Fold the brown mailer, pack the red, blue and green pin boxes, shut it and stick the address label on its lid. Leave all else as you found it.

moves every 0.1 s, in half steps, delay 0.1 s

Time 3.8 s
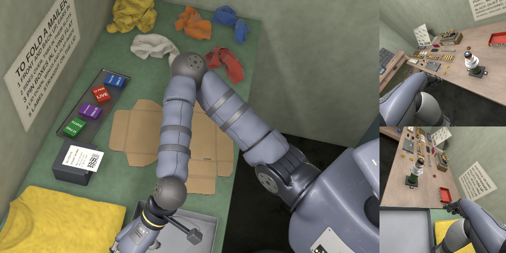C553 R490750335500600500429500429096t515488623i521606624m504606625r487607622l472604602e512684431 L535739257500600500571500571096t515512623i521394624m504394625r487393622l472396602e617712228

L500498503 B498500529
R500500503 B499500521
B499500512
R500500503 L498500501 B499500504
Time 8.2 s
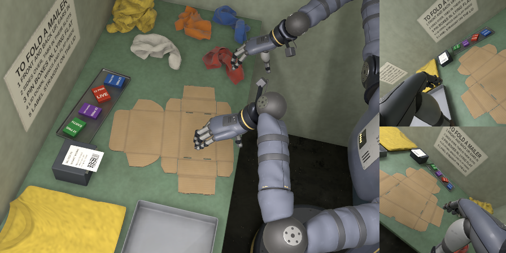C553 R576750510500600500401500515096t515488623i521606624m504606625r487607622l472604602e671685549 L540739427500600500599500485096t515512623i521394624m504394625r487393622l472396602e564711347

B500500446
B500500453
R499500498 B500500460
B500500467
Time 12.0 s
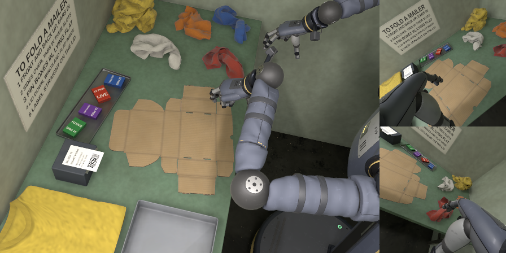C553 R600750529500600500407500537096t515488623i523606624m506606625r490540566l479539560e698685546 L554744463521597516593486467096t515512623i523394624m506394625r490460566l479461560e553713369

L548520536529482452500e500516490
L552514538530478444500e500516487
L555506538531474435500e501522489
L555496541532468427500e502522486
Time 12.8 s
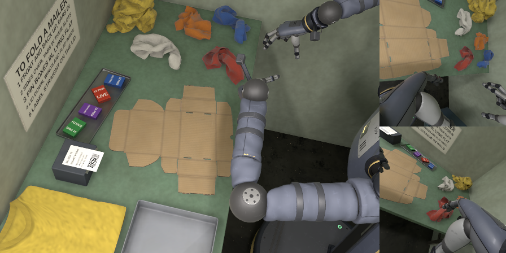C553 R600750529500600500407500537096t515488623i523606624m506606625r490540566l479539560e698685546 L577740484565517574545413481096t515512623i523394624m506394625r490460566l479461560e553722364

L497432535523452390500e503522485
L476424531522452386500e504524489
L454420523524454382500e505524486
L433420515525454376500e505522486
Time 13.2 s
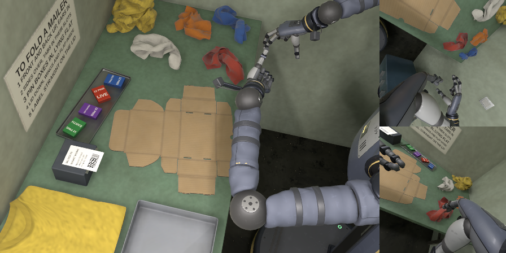C553 R600750529500600500407500537096t515488623i523606624m506606625r490540566l479539560e698684546 L573724491531466589482406470096t515512623i523394624m506394625r490460566l479461560e554725362

L412422505525456373500
L397434492527458372500
L386452480530460373500
L380472470531460371500
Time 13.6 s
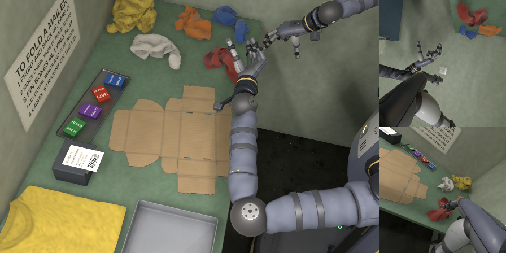C553 R600750529500600500407500537096t515488623i523606624m506606625r490540566l479539560e698684546 L550708490458454578429463440096t515512623i523394624m506394625r490460566l479461560e555730359

L381496461532460373500
L387522454532460376500
L398544448533462380500e507520492
L413562444532460386500e505516493
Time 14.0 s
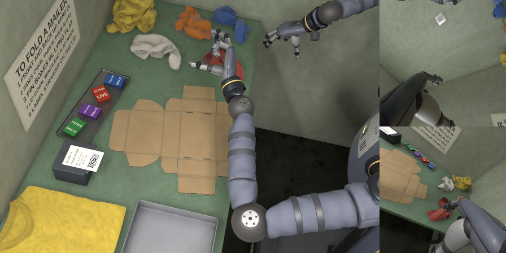C553 R600750529500600500407500537096t515488623i523606624m506606625r490540566l479539560e698684546 L520713478414511549462550422096t515512623i523394624m506394625r490460566l479461560e556735357

L429574442530458390500e505516493
L446586441525456396500e506518495
L462590438522454404500e505514493
L475596436516454414500e505512493
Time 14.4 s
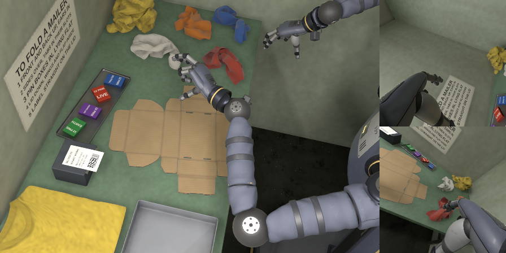C553 R600750529500600500407500537096t515488623i523606624m506606625r490540566l479539560e698684546 L509734465432567531536567435096t515512623i523394624m506394625r490460566l479461560e557738356

L485594433511454423500e505512491
L493590429503456432500
L500584429496458440500
L506578429491462446500
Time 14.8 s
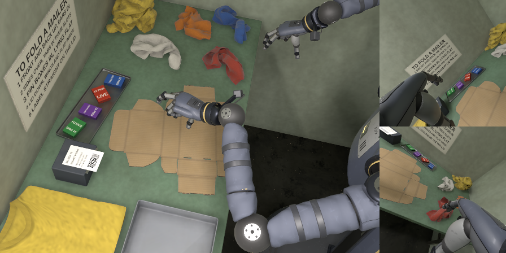C553 R600750529500600500407500537096t515488623i523606624m506606625r490540566l479539560e698684546 L508753451463591519579541456096t515512623i523394624m506394625r490460566l479461560e559741354

L511570433489466453500
L513560436488470459500
L516550442487474464500
L516540449488480471500
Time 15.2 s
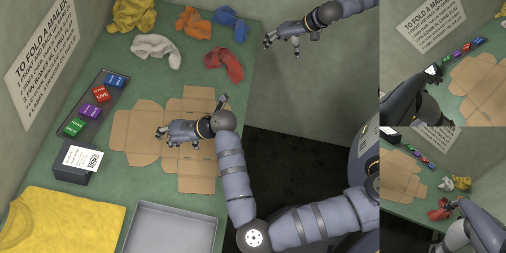C553 R600750529500600500407500537096t515488623i523606624m506606625r490540566l479539560e698684546 L512768436494600507597508476096t515512623i523394624m506394625r490460566l479461560e560744352

L516532459490484477500
L513524467491488482500
L508514478493492488500
L506508488497494492500
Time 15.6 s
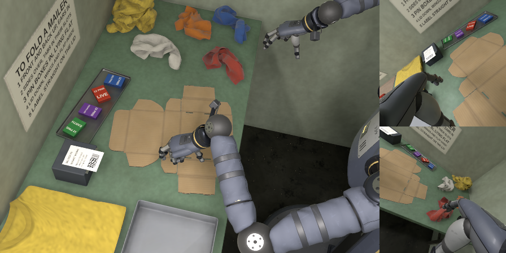C553 R600750529500600500407500537096t515488623i523606624m506606625r490540566l479539560e698684546 L516774427510600500599490487096t515512623i523394624m506394625r490460566l479461560e561745350

hold
L500500500499500498500
hold
L500500500
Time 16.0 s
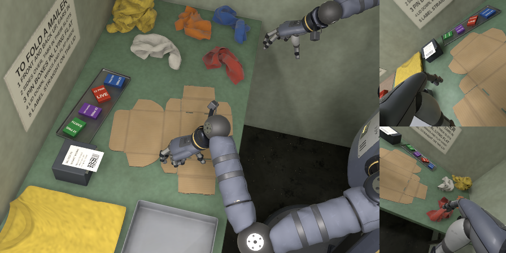C553 R600750529500600500407500537096t515488623i523606624m506606625r490540566l479539560e698684546 L516775426512599499599488489096t515512623i523394624m506394625r490460566l479461560e561745350

hold
R500498503
R497496510500502503500
R493494523499504506500
R490490539501506507500e511532507
R489488551502508509500e516538508
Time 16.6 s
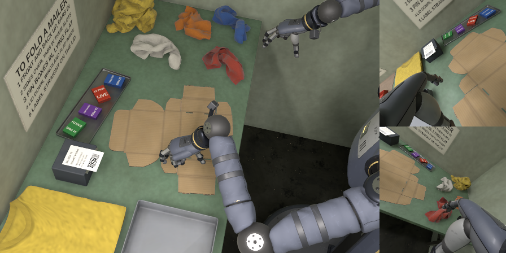C553 R599749531498600500408498538096t515488623i523606624m506606625r490540566l479539560e699686547 L516775426512599499599488489096t515512623i523394624m506394625r490460566l479461560e561745350

R488490563500512510500e515548509
R487490574499512511500e513562510
R487496581497512512500e515570509
R487502587497514512500e505580509
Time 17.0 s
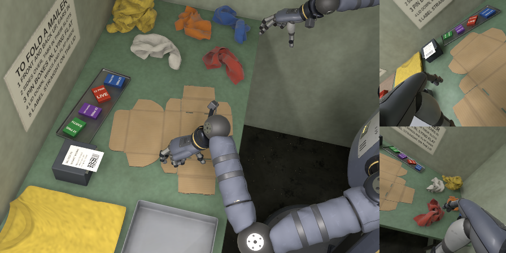C553 R596746545491600500411492545096t515488623i523606624m506606625r490540566l479539560e702697549 L516775426512599499599488489096t515512623i523394624m506394625r490460566l479461560e561745350

R488512588497514510500e497588510
R484526586496512508500e488592507
R478538578493510508500e472596504
R468548566492508506500
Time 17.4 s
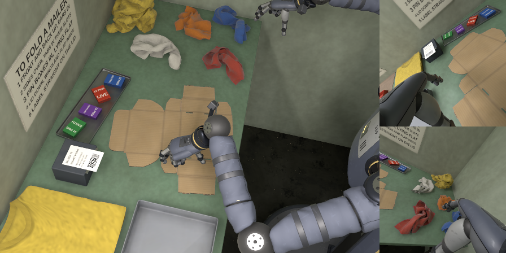C553 R593749564483599498417487554096t515488623i523606624m506606625r490540566l479539560e701716550 L516775426512599499599488489096t515512623i523394624m506394625r490460566l479461560e561745350

R460562552491504502500
R444568536492498499500
R430572514490494497500
R415572493491488495500e400574482
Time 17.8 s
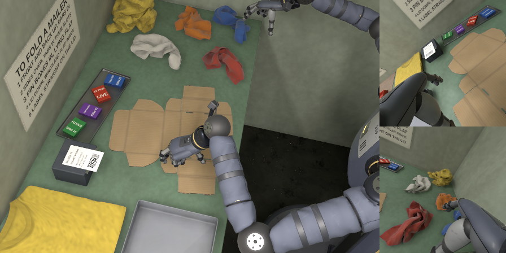C553 R583762575481598491418490557096t515488623i523606624m506606625r490540566l479539560e689736550 L516775426512599499599488489096t515512623i523394624m506394625r490460566l479461560e561745350

R405566473494484492500e387562476
R395558453497480492500e384544472
R391546438498474491500e383528467
R391532426501472492500e382514463
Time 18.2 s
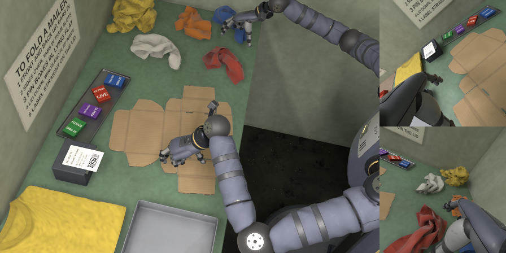C553 R563777570488598482412497547096t515488623i523606624m506606625r490540566l479539560e665749545 L516775426512599499599488489096t515512623i523394624m506394625r490460566l479461560e561745350

R393518416505470491500e385502458
R401508410507470489500
R408498409508470491500
R419490413511470491500
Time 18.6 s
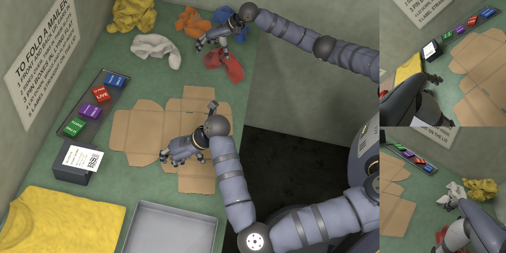C553 R541782552500599483403504525096t515488623i523606624m506606625r490540566l479539560e640750536 L516775426512599499599488489096t515512623i523394624m506394625r490460566l479461560e561745350

R430484420512472493500
R443480428511476494500
R452480436511478494500
R464480447510482497500
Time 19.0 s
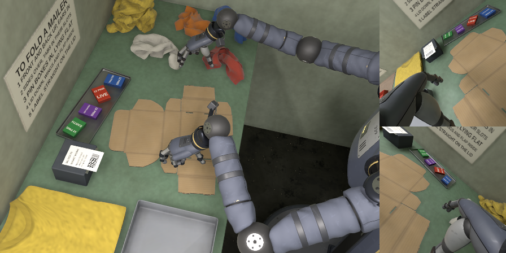C553 R525779534509599492401509505096t515488623i523606624m506606625r490540566l479539560e622744525 L516775426512599499599488489096t515512623i523394624m506394625r490460566l479461560e561745350

R472482458509486498500
R482488471506490498500
R489494483503494498500
R495496494
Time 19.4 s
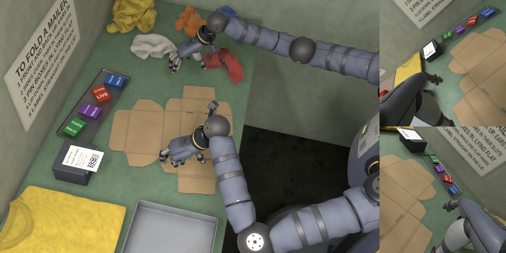C553 R519776525512599500401512494096t515488623i523606624m506606625r490540566l479539560e614739519 L516775426512599499599488489096t515512623i523394624m506394625r490460566l479461560e561745350

hold
hold
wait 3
R501500502
hold
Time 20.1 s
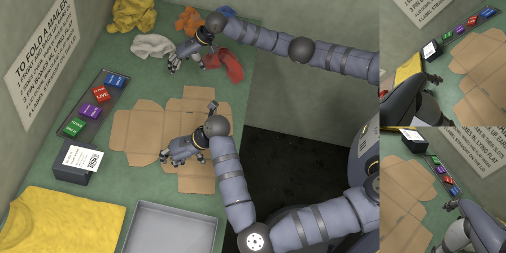C553 R518775524512599500401512493096t515488623i523606624m506606625r490540566l479539560e613738519 L516775426512599499599488489096t515512623i523394624m506394625r490460566l479461560e561745350

hold
hold
R500504500t500506501i500490501m500493500 L500504500t500494501i500510501m500507500
R501510502t500512501i500485501m500488500 L499510498t500488501i500515501m500512500
R501516502t500513501i501487500m500488500 L500516497t500487501i501513500m500512500
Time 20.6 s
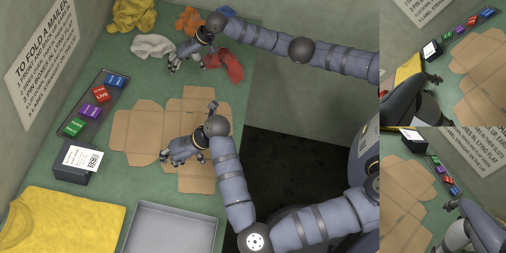C553 R518775524512599500401512493096t515489623i523603625m506605625r490540566l479539560e614738519 L516775426512599499599488489096t515511623i523397625m506396625r490460566l479461560e561745350

R500518503t500513500i501489500m500488500 L500518497t500487500i501511500m500512500
R500518500t500512500i500488500m500488500 L500518500t500488500i500512500m500512500
R499516498501500502500t500513500i500487500m500488500 L500518500t500487500i500513500m500512500
R500516500t500512500i500488500m500488500 L500518500t500488500i500512500m500512500
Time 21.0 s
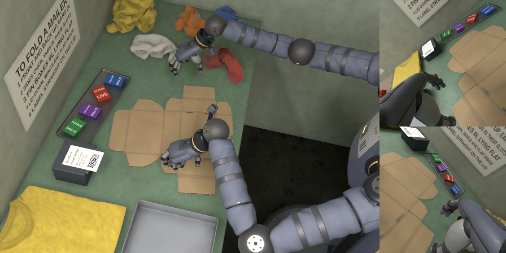C553 R518779525512599500401512493065t515506624i524585625m506588625r490540566l479539560e614740518 L516779426512599499599487489065t515494624i524415625m506412625r490460566l479461560e562746349

R500518500t500511500i500495500m501488500 L500518500t500489500i500505500m500512500
R500518500t500503500i500496500m501495500 L498518501t500497500i500504500m500505500
R499518498t500502500m500496500 L500518503t500498500m500504500e500500497
R499518498t500499500i500499500m500499500 L501518502t500501500i500501500m500501500
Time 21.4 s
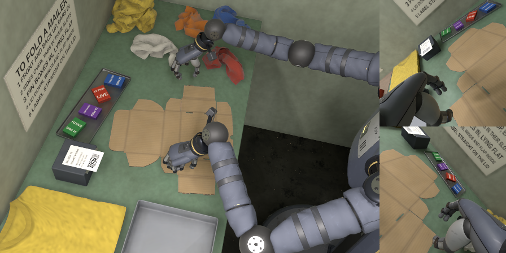C553 R518783525512599501401512493040t515519624i524574625m507574625r490540566l479539560e614742518 L516783426512599499599487489040t515481624i524426625m506426625r490460566l479461560e563748349

R502518499t500506499i500497499m500496499r500500499l500500499 L500516500t500494499i500503499m500504499r500500499l500500499
R502516499t500503500i500499500m500499500r500499500l501500500 L500518500t500497500i500501500m501501500r499500500
R500518497t500505500i500497500m500497500r500500499 L500518503t500495500i500503500m500503500r500500499
R500518497t500499500i500501500m500501500r500500501l500500501 L500518503t500501500i500499500m500499500r500500501
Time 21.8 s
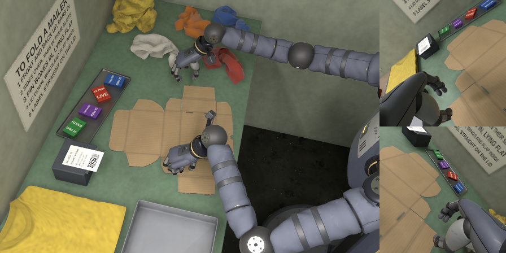C553 R518787524512599501401512493034t515522624i524571625m506571625r490540566l479539559e614743517 L516787426513599499599487489035t515478624i524429625m506429625r490460566l479461560e563749349

R500518497t500499500i500501500m500501500 L500518503t500501500i500499500m500499500
R500518497 L501518502
R500518497 L502518503
R499516498 L500516503
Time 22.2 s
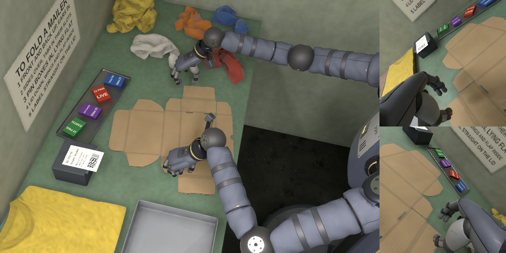C553 R518791524512599501401512493035t515522624i524572625m506572625r490540566l479539560e615745516 L516791427512599499599487489035t515478624i524428625m506428625r490460566l479461559e564750349

R500516497 L500516503
R500516497 L500516503
R500514497 L501514502
hold
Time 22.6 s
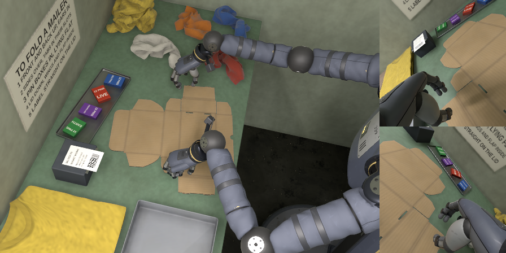C553 R518795523512599501401512493035t515522624i524572625m506572625r490540567l479539560e615746515 L516795427512599499599488489036t515478624i524428625m506428625r490460567l479461559e564752350

hold
hold
R500512500 L500512500
R500524500 L500524500
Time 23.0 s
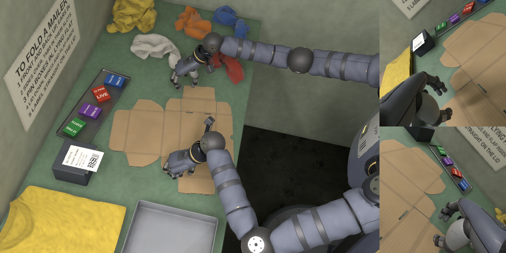C553 R518796523512599501401512493035t515522624i524572625m506572625r490540567l479539560e615746515 L516796427512599499599488489036t515478624i524428625m506428625r490460567l479461559e565752350

R502530499 L500530500
R500528500 L499528498
R501526502 L502526499
R500522500 L503522500
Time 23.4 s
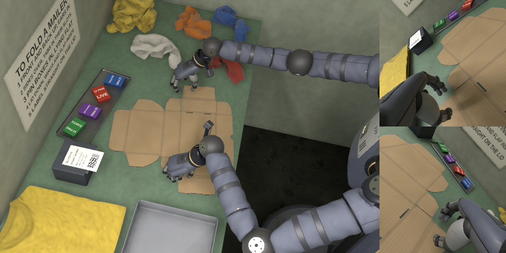C553 R518802523512599501401512493035t515522624i524572625m506572625r490540567l479539560e614748513 L516802427512599499599488489036t515478624i524428625m506428625r490460567l479461559e566755350

R502518499 L500518500
R502514499 L500514500
R500508500 L500508500
R500502500
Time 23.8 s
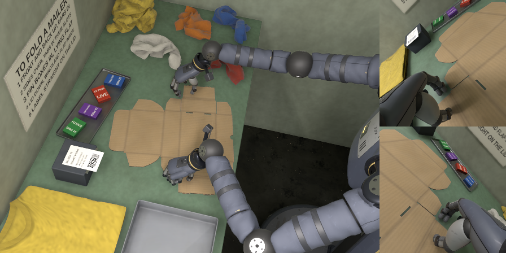C553 R518806523512599501401512493035t515522624i524572625m506572625r490540567l479539560e614749512 L516806427512599499599488489035t515478624i524428625m506428625r490460567l479461559e567756351

hold
Ri500501500 Li500499500
hold
R500504500 L500504500
R500506500i500501501 L500508500i500499501
R500510500 L500510500
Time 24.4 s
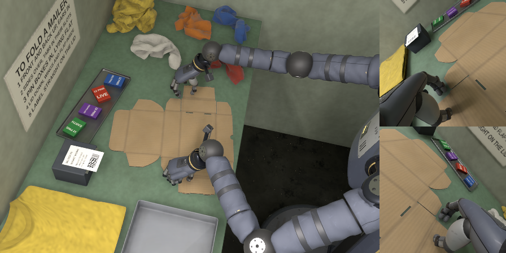C553 R518806523512599501401512493035t515522624i524572625m506572625r490540567l479539560e614749512 L516806427512599499599488489036t515478624i524428625m506428625r490460567l479461559e567756351

R500512500i500502501 L502512499500500500500i500498501
L502514499
hold
hold
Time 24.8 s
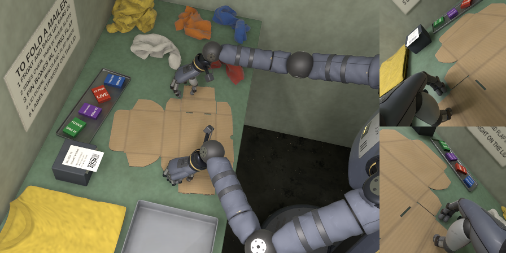C553 R518806523511599501401511493035t515522624i523571625m506572625r490540567l479539560e614749512 L516806427511599500599489489035t515478624i523429625m506428625r490460567l479461559e567757350

R500510497i500504500 L501512504i501497500
R501508494 L500508510
R501504492 L501506514i501496501
R501502489500500497500i501504501 L501502514m500499501
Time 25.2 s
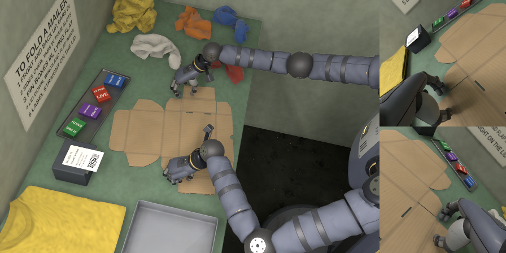C553 R518806522511599501401511494035t515522624i523572625m506572625r490540567l479539560e614749512 L516806428511599499599489490035t515478624i523429625m506428625r490460567l479461559e567757351

R503502490 L501502512499502498500
R508502494502502499500i501503501 L499502506499504498500
R518502491500506500500 L501502502499508498500
R529504488499510498500i502500500 L502502499500510500500
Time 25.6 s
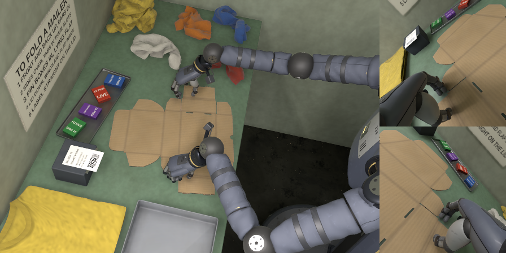C553 R520806521511599501401511495037t515521624i523575626m506572625r490540567l479539560e616751513 L516806430511599498599488488036t515478624i523428626m506428626r490460567l479461559e567757353

R536504484499510498500i502499500 L500502497500512500500
R539504482499510498500i502498500 L499502496502514499500
R538504480499512498500 L499502496502514499500i502497500
R538504480499512498500i502499500 L499504496500514500500e497490487
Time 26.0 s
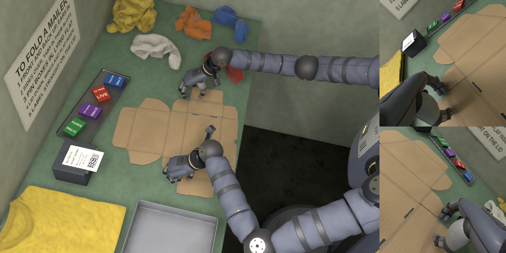C553 R527806519511599500401511504036t515521624i523574626m506572625r490540567l479539560e624757518 L516806428511599497597489480036t515478624i523427626m506428626r490460567l479461559e567756350

R538504480499510498500i502499500 L500502497500514500500i502498500m500500499
R538504480499510498500e535516516 L500502497500514497500
R538502480499512498500 L502502499500514497500
R537502479499510498500i502500500 L502502499500514500500
